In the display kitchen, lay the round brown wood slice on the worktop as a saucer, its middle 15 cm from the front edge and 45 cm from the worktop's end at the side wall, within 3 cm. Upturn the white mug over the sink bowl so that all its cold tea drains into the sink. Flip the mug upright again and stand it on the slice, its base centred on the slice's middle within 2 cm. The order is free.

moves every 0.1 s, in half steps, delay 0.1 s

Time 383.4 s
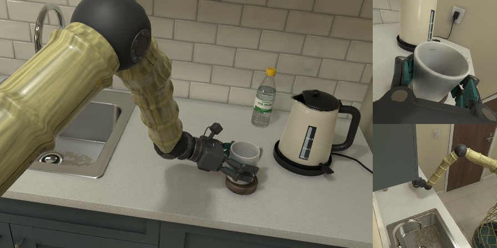C532 R557665466593534514515501401076e479549389

hold
hold
hold
R500496498500500500536
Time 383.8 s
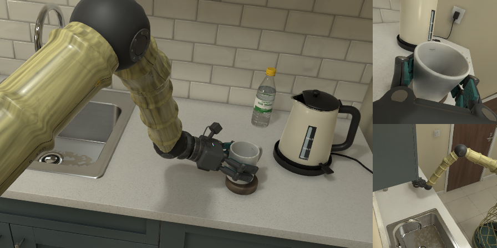C532 R557665466593534514515500401076e479549389

hold
R498498500
hold
R498500500
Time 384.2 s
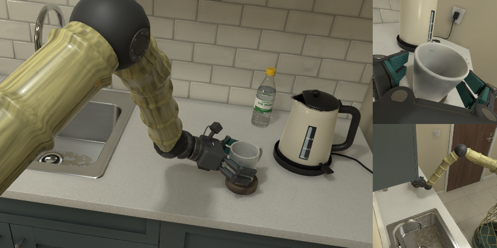C532 R557664466593534514515500401112e479549389

hold
R494496497
R482494496
R464490496
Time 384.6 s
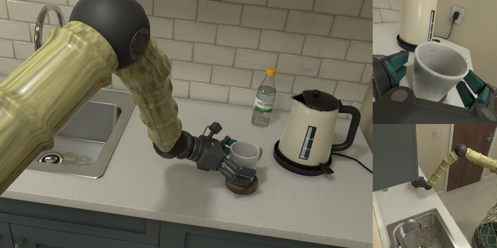C532 R555664465593534514515500401112e478548389

R438482494e476472500
R421472490e468462497
R411458487e461452492
R413454489e459448490
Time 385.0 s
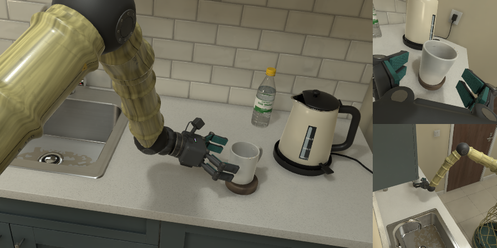C532 R540658463593534514515500401112e471540388

R427454491e463454488
R442462492e471462489
R462474494500502500500
R480482498
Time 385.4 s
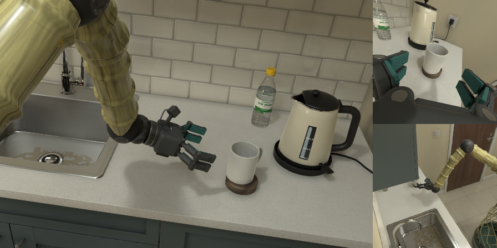C532 R527650461593534514515500401112e465531386

R492494499
hold
hold
hold
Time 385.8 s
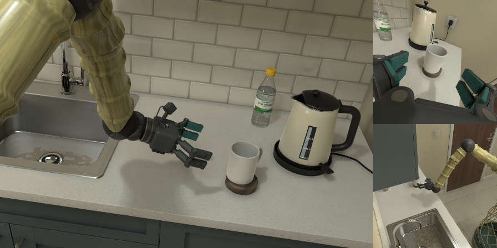C532 R526649461593534514515500401112e464531386

hold
hold
hold
R500500498
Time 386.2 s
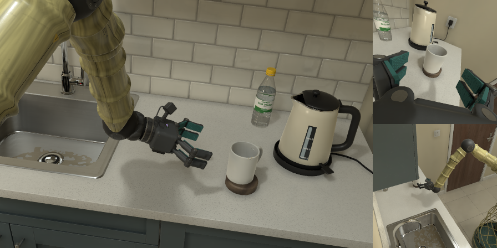C532 R526649461593534514515500401112e464531386

hold
hold
hold
hold
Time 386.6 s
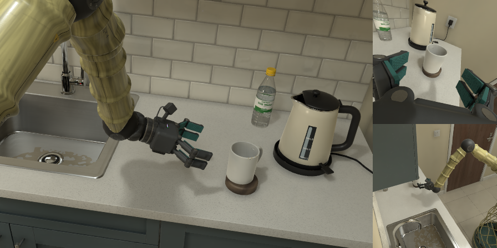C532 R526649461593534514515500401112e464531386

hold
hold
hold
hold
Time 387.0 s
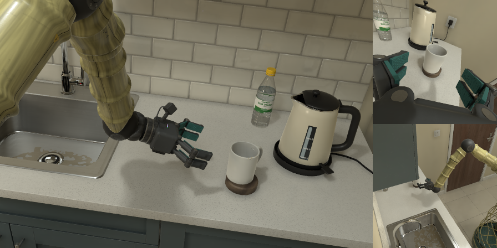C532 R526649461593534514515500401112e464531386

hold
hold
hold
hold
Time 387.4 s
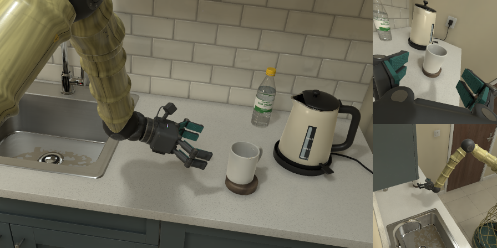C532 R526649461593534514515500401112e464531386

hold
hold
hold
hold
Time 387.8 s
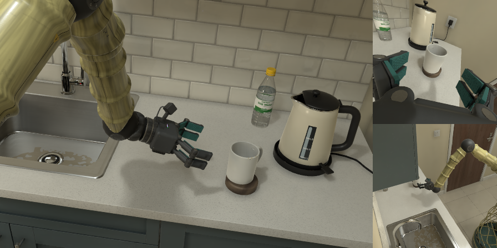C532 R526649461593534514515500401112e464531386

done
